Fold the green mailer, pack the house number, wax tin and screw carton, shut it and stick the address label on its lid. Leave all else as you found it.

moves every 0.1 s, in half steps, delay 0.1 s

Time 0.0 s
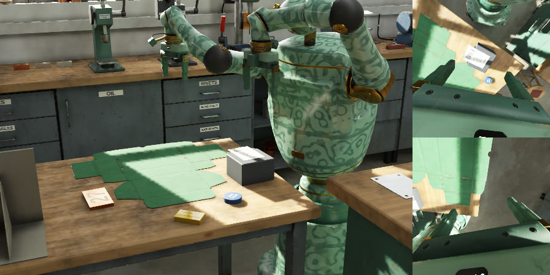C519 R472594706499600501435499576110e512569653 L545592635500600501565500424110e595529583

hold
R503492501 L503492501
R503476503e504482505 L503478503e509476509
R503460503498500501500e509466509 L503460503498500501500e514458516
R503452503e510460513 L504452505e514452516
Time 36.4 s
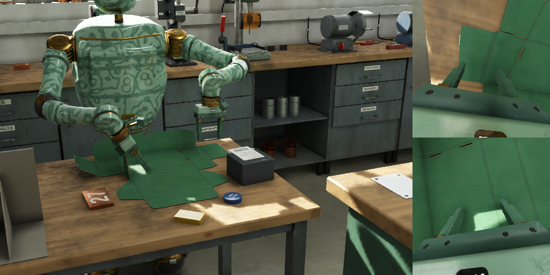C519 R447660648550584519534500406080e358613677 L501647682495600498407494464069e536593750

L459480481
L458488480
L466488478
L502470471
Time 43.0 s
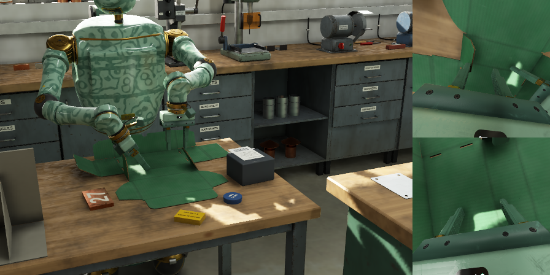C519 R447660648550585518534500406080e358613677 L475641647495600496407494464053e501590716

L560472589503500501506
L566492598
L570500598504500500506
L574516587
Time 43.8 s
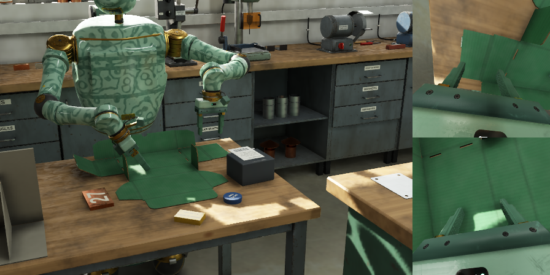C519 R447660648550585518534500406080e358613676 L505644682494600497407493464069e536591749

L522584514502500499500
L507568501
L502548499
L500524500
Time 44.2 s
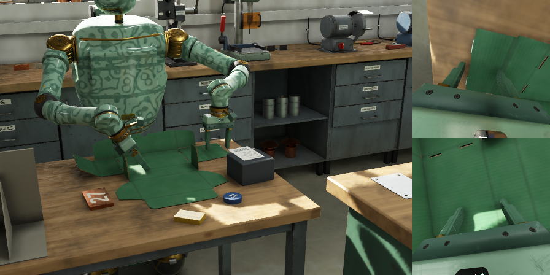C519 R447660648550585518534500406080e358613676 L510659685494600498407493464069e536599755

L502508499
hold
hold
L493504494
L485504491500502500500
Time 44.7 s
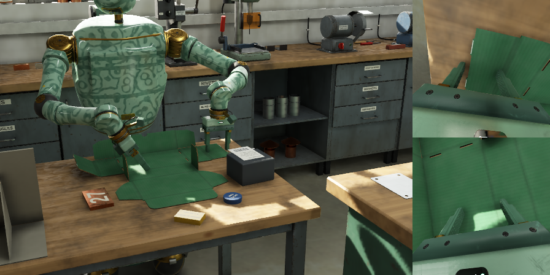C519 R447660648550585518534500406080e358613677 L510661685495600498407494464069e536600755

L481502491
L485502491
L493500494
L493498494
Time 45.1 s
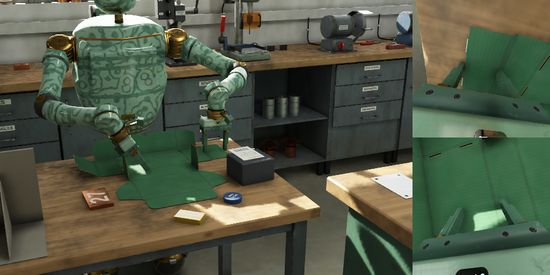C519 R447660648550585518534500406080e358613676 L507661684495600498407495464070e535600753

L493494494
L496490495
L501496497
L506504499
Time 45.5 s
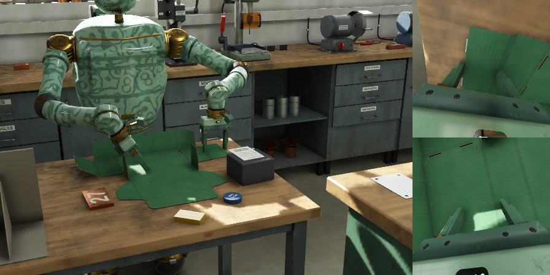C519 R447660648550585518534500406080e358613676 L507660684495600498407495464070e535600753

L504508500
L501510497
L496508495
L490504493
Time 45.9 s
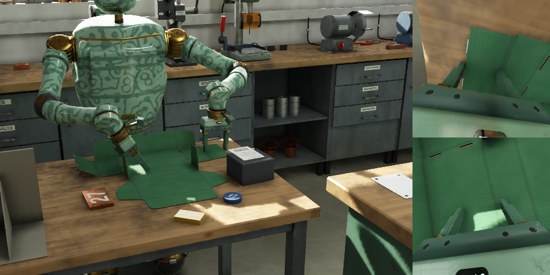C519 R447660648550585518534500406080e358613677 L508661684495600498407494465069e535600754

L490500493
L491496495
L493488494
L491484495
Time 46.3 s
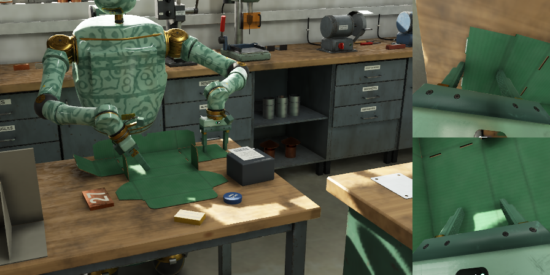C519 R447660648550585518534500406080e358613676 L507660684495600498407495464070e535600753

L489478494
L486472493
L480466489
L475464487
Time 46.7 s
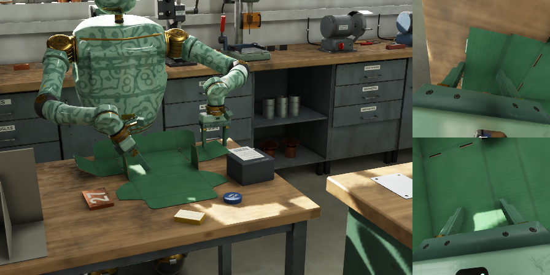C519 R447660648550585518534500406080e358613676 L507655684496600498407495464071e535598752

L467462484
L456464480
L450472477
L447484476
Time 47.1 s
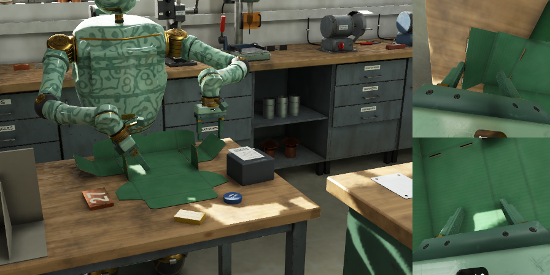C519 R447660648550585518534500406080e358613676 L502647682497600499407496464071e535594748

L450496477
L456498480498498505490
L484480498498478505500
L511458519498454505485
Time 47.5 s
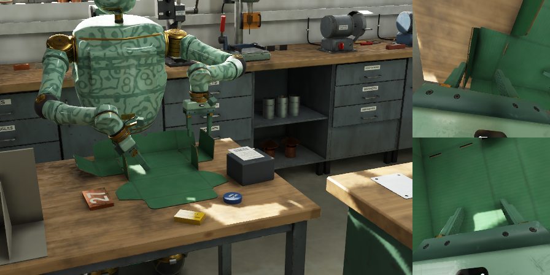C519 R447660648550585518534500406080e359613677 L492642678497600499407496463061e531591741

L515458528499432503500
L505476531502418499485
L498488529504412498500
L496492530504412500485
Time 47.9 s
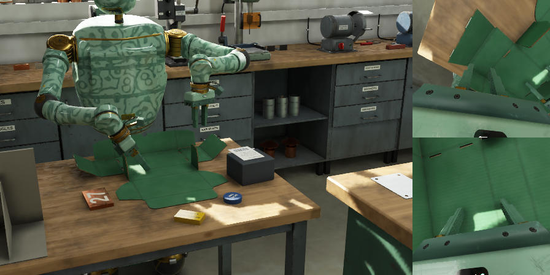C519 R447660648550585518534500406080e358613677 L494635684497600497434495425031e536584746

L496496530503412503500
L493500534502412504484
L490508546501414508500
L482518558500422515500
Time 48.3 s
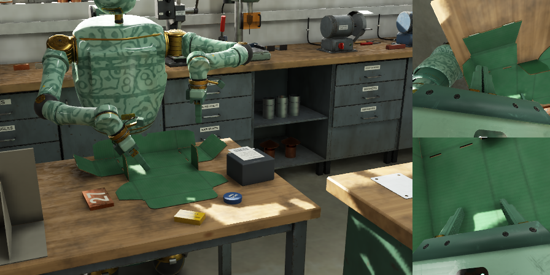C519 R447660648550585518534500406080e358613677 L492634691498600497495497400000e539579750

L475538577493448529500
L470552584486478537500
L479536556489494525500
L491512519
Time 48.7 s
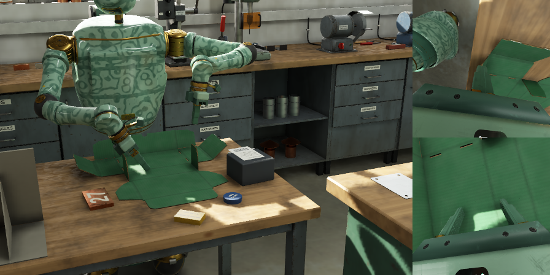C519 R447660648550585518534500406080e358613677 L488641707481598489535497406000e545583768

L499502498
hold
hold
hold
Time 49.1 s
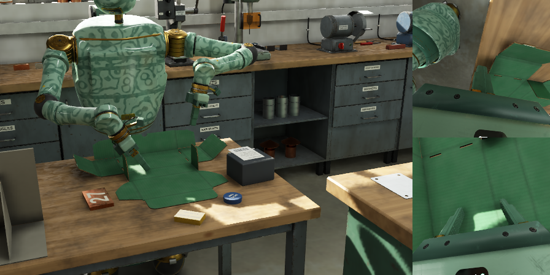C519 R447660648550585518534500406080e358613676 L486642709477597488536496407000e545584772

L497538493493500499500
L493572484483500497500
L496574471478502495500
L502556460477502493500
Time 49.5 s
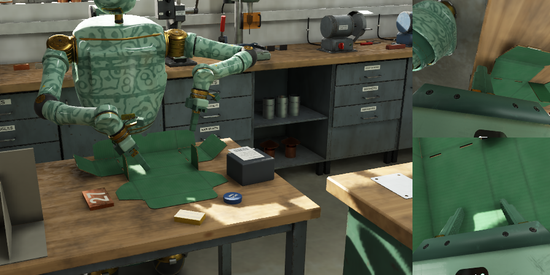C519 R447660648550585518534500406080e358613676 L486650708478596482536491407000e545588772

L505532458485500496500
L507514462
L508502464497500499500
L506502464499500498514
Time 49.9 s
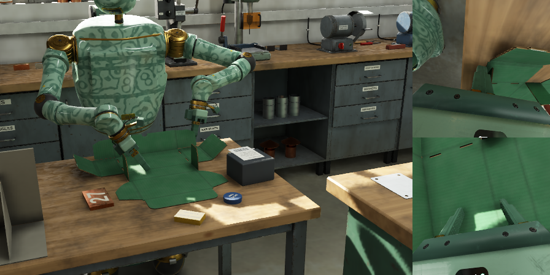C519 R447660648550585518534500406080e358613676 L486658700481594472535480408000e543593770

L499500470504500500500
L493498475508498499540
L485496487510498493500e488490455
L479494496514498487534e486488449
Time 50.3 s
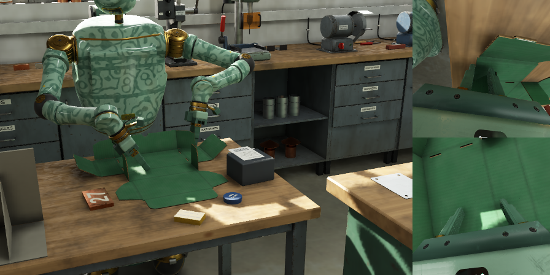C519 R447660648550585518534500406080e358613677 L486657694482595475535482408043e541594764

L467492504517496484500e479490439
L459492506514496478500
L453492497512498477500
L449492484508498479500
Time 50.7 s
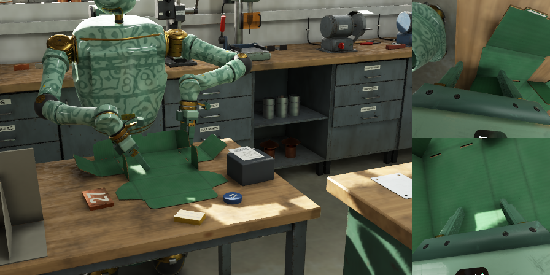C519 R447660648550585518534500406080e358613676 L479656694494599484535487407077e537591751

L444492477505498487500
L443494480503500497497
L451494483
L463496486500500500472
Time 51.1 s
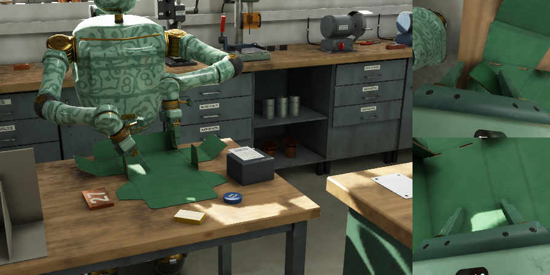C519 R447660648550585518534500406080e358613676 L467654691504599488535488407075e527590735

L481498487
L497498488500500500490
L502498490501500502490
R501514502 L501498493501500502490
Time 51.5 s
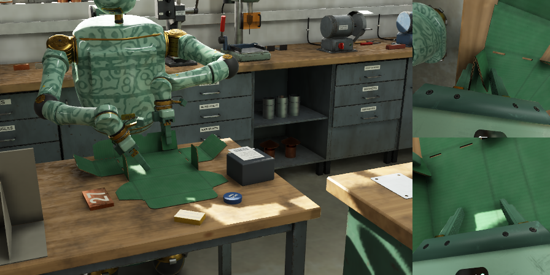C519 R447660648550585518534500406080e358613676 L462653689505599488535487407037e523589731

R502470499 L501498497500500500490
R497416499498498501488 L500500500500500500490
R478384505497498503500 L500502500500500500490
R454396519497498508474 L500504500500500500491
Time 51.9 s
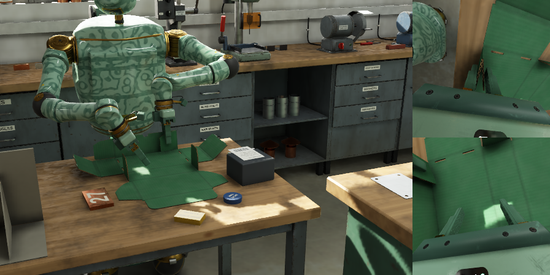C519 R447651647549585518534500406068e357609674 L463653688504599489535488407018e523589731

R423432533496498511500 L500504500500500500491
R397464544496498515475 L499504503500500500495
R383480553497498517500 L499504503500500500495
R384486554495498518484 L499504503500500500495
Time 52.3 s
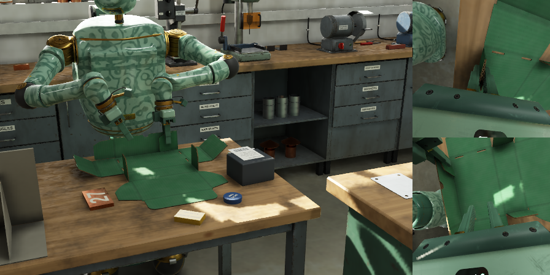C519 R431636653543589515535499406016e342601672 L463653688504599488535488407009e523589731

R385500556495498518500
R388516559495498518500
R396538560492500517500
R409550556491500515500
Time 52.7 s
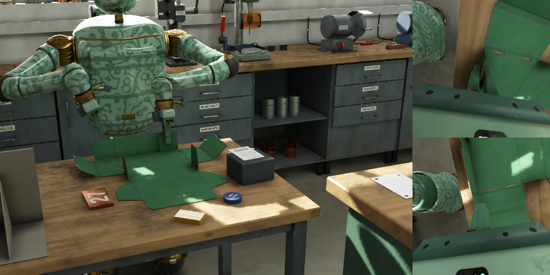C519 R407635665532594510535498406000e320595678 L463653688504599488536487407009e523589731

R443536539496498511500
R479514516
R497502503501500502500 L500504500
hold
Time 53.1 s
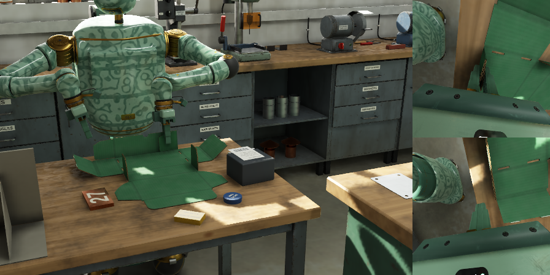C519 R394642673525597506536496407000e310595684 L463653688504599488536487407009e523589731

R500506500498500501500
R506538499492500497500
R514568498485502491500
R520570486480502489500
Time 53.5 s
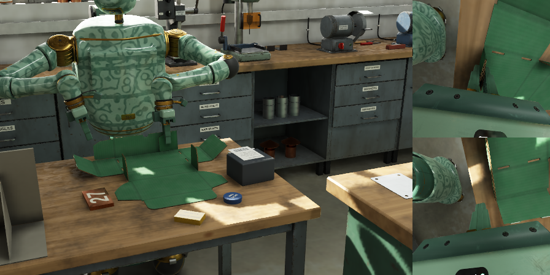C519 R395646673526597503535494407000e309597685 L463653688504599488536487407009e523589731

R523556472480500489500
R523532468486500493500
R519510469
R517500470
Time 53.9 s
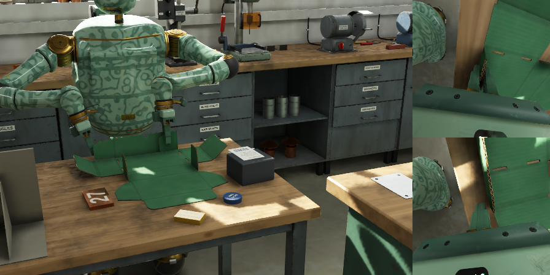C519 R399658668532594492534480408000e311605688 L463653688504599488536487407009e523589731

R518500472500500500514
R520498480503502501500
R521496488505502506531
R521494502504502514500
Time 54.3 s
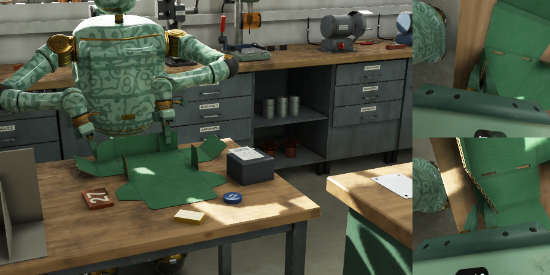C519 R403658663532594492534481408014e315606685 L463653688504599488536487408009e523589731

R517492514502502519519
R523492522499502522500
R530492524495504524500
R541490523494504525500
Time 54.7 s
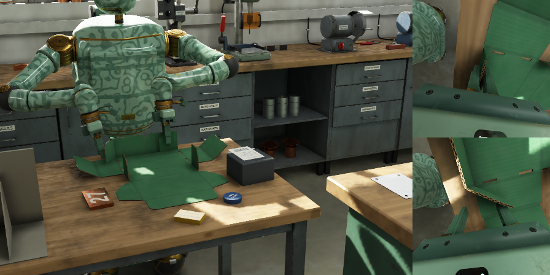C519 R407656665519598493534487407062e326605679 L463653688504599488536487408009e523589731

R549490522495502522500
R556490523497500512500
R555492525498500505496
R547492522e550504495
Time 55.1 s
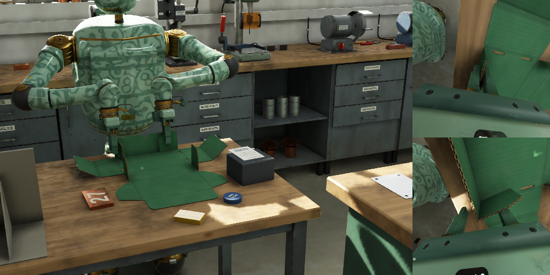C519 R418654669504599489534488407062e343603672 L463653688504599488536487408009e523589731

R535496519500500500488
R519498513
R508498507499500498460
R502496504501500497460
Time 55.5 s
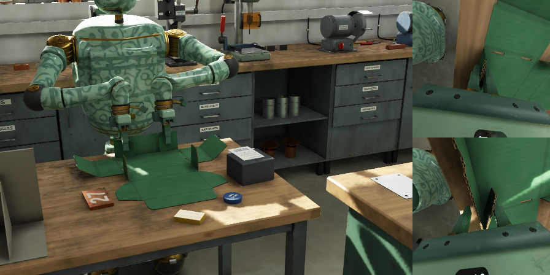C519 R425654673503599488534488407046e352603672 L463653688504599488536487407009e523589731

R501496502502498499483 L501502502502502499531
L502498499
L505484498500502500533
R498500501500500500500 L510440498505504502500
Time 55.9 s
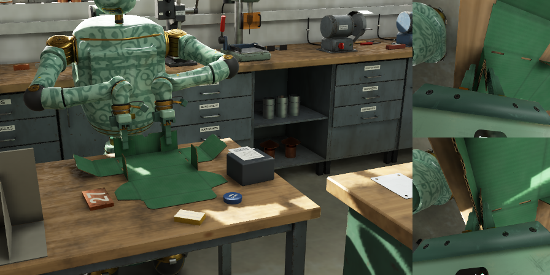C519 R426653673504599488534488407009e352603672 L463653688504599489535488407040e523589731

R498504501 L516402497511512504503
L531406471512538501500
R500502500 L545438438510566498500
L551466418508584499500
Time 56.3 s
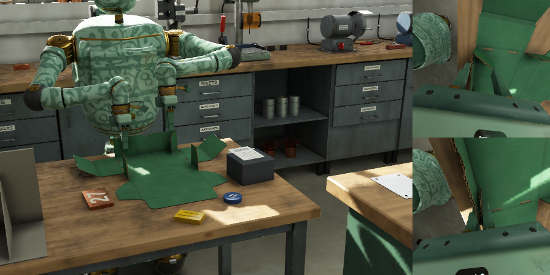C519 R426653673504599488534488407009e352603672 L467637685502600494522493403047e525579731

L549484414505588498505
L550490412504590498500
L550490412501590497500
L551490409501590497500
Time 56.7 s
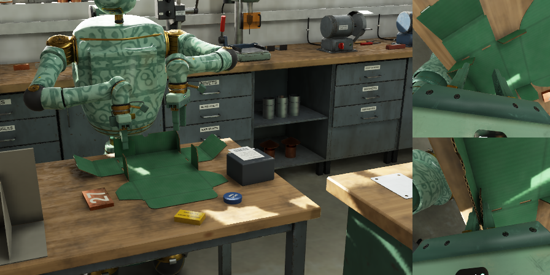C519 R426653673504599488534488407009e352603672 L477632666499600498459498409052e520581727

L548496412501586497503
L541522425501576497500
L533544441501562497500
L520534467499536498500
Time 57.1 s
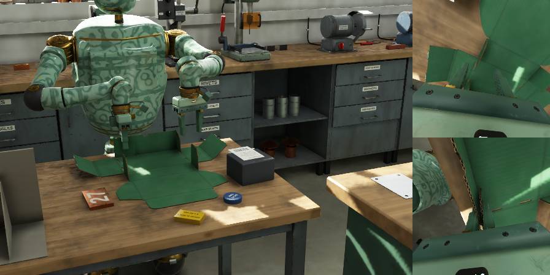C519 R426653673504599488534488407009e352603672 L487633648499600500413499451055e507584718

L508514490
hold
hold
hold
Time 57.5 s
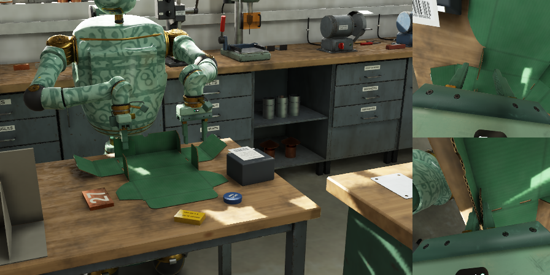C519 R426653673504599488534488407009e352603672 L490637644499600500406500466055e501586716

hold
L498496501
hold
hold
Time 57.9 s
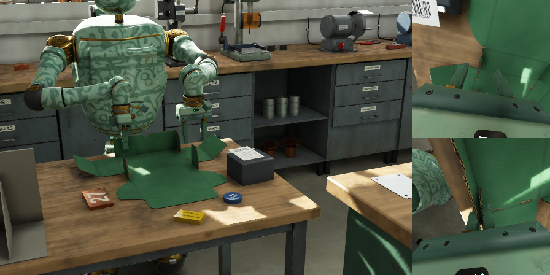C519 R426653673504599488534488407009e352603672 L490637644500600500406500466055e501586716

hold
L497524503500500500497
L496550506500498500495
L499562507
R500500500500500500531 L498556505500498500460
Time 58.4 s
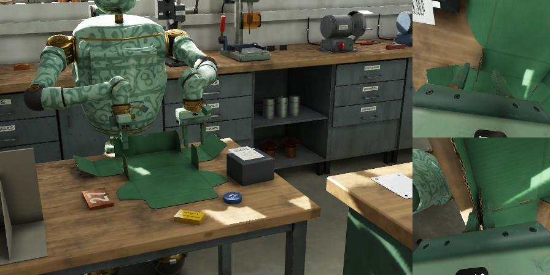C519 R426653673504599488534488407009e352603672 L489642644500600500406500465050e501589716

R498496501500498500500 L497536503500498500460
R495480502500496500521 L499510503499500498480
R489438500505494502500
R488402492511488504503 L501498502500500500500
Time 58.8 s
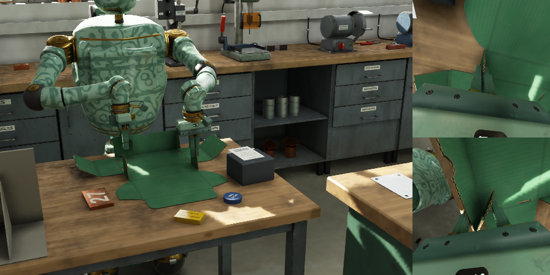C519 R425652673504599488536488407044e351602671 L489650645500600500407500464002e501593717

R494406463513462505500
R504430437511432504500e510474493 L500498500497500499500
R511456423510418502500e523502498 L497494503486500493500
R516474418507412501504 L496490511473500488500
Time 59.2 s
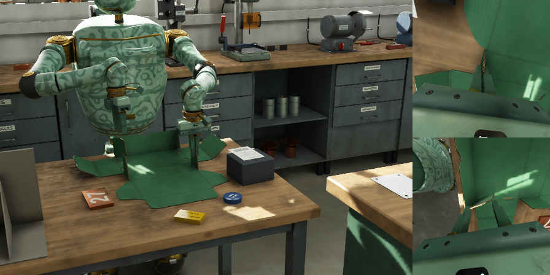C519 R424634666503600497560496420047e352591668 L489650645500600499407500464002e501593717

R518482419506410499500 L496490515468500488500
R516482418506412499500 L496490515468502488500
R515484416504412500500 L493490514466502487500
R517490420504414498503 L494492516466502487500
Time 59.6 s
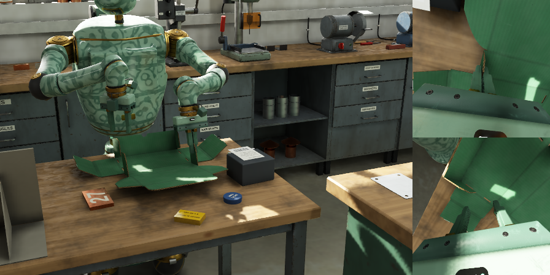C519 R428629648501600506597501475051e361592668 L488648647509597478407501464002e514597726

R515514432504424498500e569498513 L494494516466502487500
R509538448502438499500 L494496516467500486500
R503532472498464501500 L494494516467500486500
R500512491 L494496516466502487500
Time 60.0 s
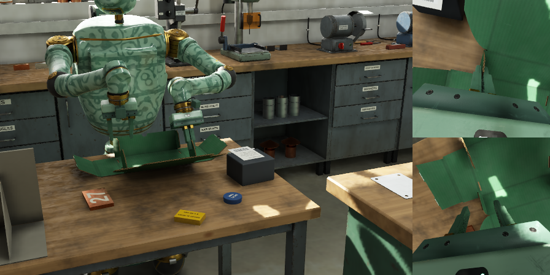C519 R431631633496599511595500531054e376592670 L487646651518587455407500464002e521601734

L492498517466502487500
L493498514468500488500
L495498509481500491500
R498500501500500500500
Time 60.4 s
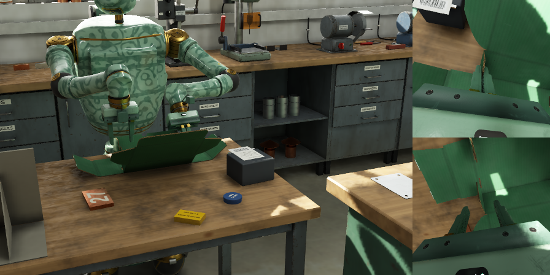C519 R431633632496599510593501536054e377592671 L486646654525572435407500464002e524606741

L500500500497500499500
hold
hold
hold
